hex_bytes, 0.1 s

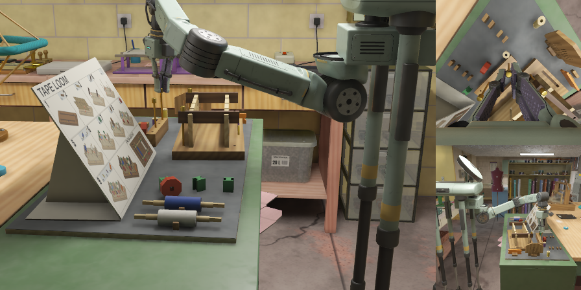R -175 293 1558, -6 100 7, 77 0 64, 10. Base. Camera 1306, 0 29 96, 100 0 0

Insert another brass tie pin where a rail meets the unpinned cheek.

81280A769800800800F29800800800
